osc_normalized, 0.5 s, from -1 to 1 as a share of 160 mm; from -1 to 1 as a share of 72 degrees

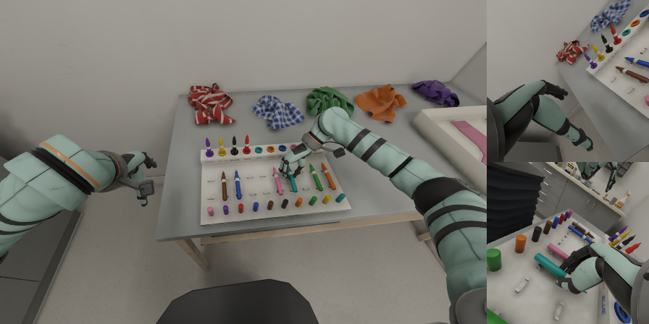R 469 -218 34, -26 0 -97, 0 100 0, 10, tips 13 26 104, 20 49 105, 5 48 105. L 400 169 177, 0 0 -100, -100 0 0, 81, tips 13 10 103, 18 -89 104, 3 -90 105. Base. Camera 152 -11 539, 61 -9 -79, -13 -99 2

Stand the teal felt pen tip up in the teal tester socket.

[0.122, 0.127, 0.295, 0.062, -0.289, 0.066, 1.00, -0.006, -0.001, 0.004, 0.000, 0.000, 0.000, 0.000, 0.000, 0.000, 0.000, 0.000, 0.000, 0.000, 0.000, 0.000, -1.00, 0.000, 0.000, 0.000, 0.000, 0.000, 0.000, 0.000, 0.000, 0.000, 0.000, 0.000, 0.000]
